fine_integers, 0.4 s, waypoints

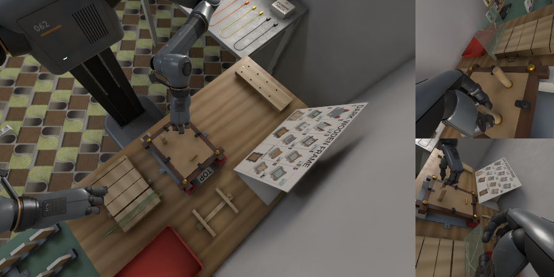R 541 -258 247, 1 1 -100, 49 87 1, 9, tips 17 28 108, 25 64 109, 6 44 75, -13 40 66. L 473 81 114, 1 1 -100, -76 65 0, 8, tips 17 -35 123, 25 -59 125, 6 -59 124, -13 -40 63. Base. Camera 751 -66 805, -22 26 -94, 68 73 4
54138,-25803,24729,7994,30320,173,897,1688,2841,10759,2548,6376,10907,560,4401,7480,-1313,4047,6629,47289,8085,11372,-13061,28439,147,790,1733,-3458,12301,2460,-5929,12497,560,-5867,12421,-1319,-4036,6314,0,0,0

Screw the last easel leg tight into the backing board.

54171,-25855,24703,7994,30323,168,861,1682,2849,10758,2573,6378,10904,560,4402,7490,-1336,4078,6614,47470,8292,11457,-533,31301,5,0,2029,-6039,11165,2360,-4229,11797,560,-4552,11832,-1322,-4039,5897,-4,1,1
